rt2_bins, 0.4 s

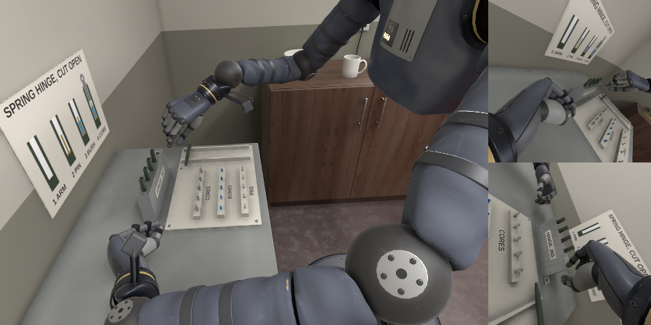R 580 -130 97, 52 0 -86, 56 76 34, 8, tips 15 31 125, 15 63 126, 6 44 74, -9 40 66, -21 39 59. L 592 139 67, -37 -86 -34, -92 40 0, 0, tips 14 -41 124, 21 -51 125, 4 -49 125, -12 -51 122, -28 -53 110. Base. Camera 436 547 499, -4 -81 -58, -100 7 -3

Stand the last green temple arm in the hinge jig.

0 123 102 122 173 182 83 234 128 128 128 128 128 128 128 128 129 128 128 128 128 128 128 128 128 128 128 128 128 255 128 128 128 128 128 128 128 128 128 128 128 128 128 128 128 128 128 128
